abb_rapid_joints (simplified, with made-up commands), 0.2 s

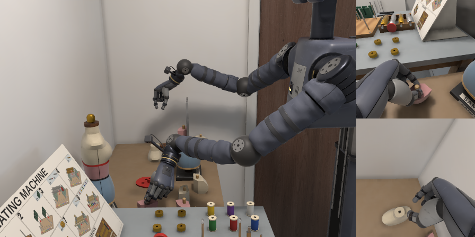R joints 36 50 -17 92 38 -78 52, 620 -431 261, 15 21 -97, 82 -58 0, 10, tips 15 29 124, 15 65 126, 6 43 74, -10 40 66, -22 39 60. L joints 47 -4 -60 51 -8 -99 155, 637 90 69, 54 8 -84, 15 -99 0, 0, tips 15 -37 124, 16 -59 125, 6 -45 67, -10 -40 59, -21 -40 54. Torso joints 716. Base. Camera 488 1152 680, 3 -96 -29, -100 -2 -3
T_ROB_R: MoveAbsJ [36.1,50.5,-17.4,91.9,38.2,-78.4,51.8], v10, fine, tool0;
T_ROB_R: g_MoveTo 10.2;
T_ROB_R: Set_thumb [15.4,29.0,124.3];
T_ROB_R: Set_index [15.4,65.1,125.7];
T_ROB_R: Set_middle [6.1,43.2,73.8];
T_ROB_R: Set_ring [-9.9,40.0,66.1];
T_ROB_R: Set_little [-21.5,38.9,59.8];
T_ROB_L: MoveAbsJ [46.6,-4.4,-60.3,50.6,-7.6,-99.0,155.1], v10, fine, tool0;
T_ROB_L: g_MoveTo 0.0;
T_ROB_L: Set_thumb [14.9,-36.9,123.7];
T_ROB_L: Set_index [15.7,-58.8,125.1];
T_ROB_L: Set_middle [6.2,-44.6,67.0];
T_ROB_L: Set_ring [-9.8,-39.9,59.1];
T_ROB_L: Set_little [-21.3,-39.9,53.6];
Set_torso [716.2];
Set_base [0.0,0.0,0.0];

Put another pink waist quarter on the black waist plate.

T_ROB_R: MoveAbsJ [36.1,50.5,-17.4,92.0,38.1,-78.3,51.8], v10, fine, tool0;
T_ROB_R: g_MoveTo 10.3;
T_ROB_R: Set_thumb [15.4,28.6,124.3];
T_ROB_R: Set_index [15.1,64.8,125.7];
T_ROB_R: Set_middle [6.1,43.4,73.7];
T_ROB_R: Set_ring [-10.0,40.1,65.8];
T_ROB_R: Set_little [-21.3,38.9,59.9];
T_ROB_L: MoveAbsJ [49.3,-1.2,-65.3,57.2,-1.6,-103.1,155.6], v150, fine, tool0;
T_ROB_L: Set_thumb [16.0,-44.1,121.4];
T_ROB_L: Set_index [16.5,-51.8,122.6];
T_ROB_L: Set_middle [6.1,-44.6,64.7];
T_ROB_L: Set_ring [-9.8,-41.0,57.5];
T_ROB_L: Set_little [-21.2,-41.2,52.1];
Set_base [0.1,0.0,0.0];
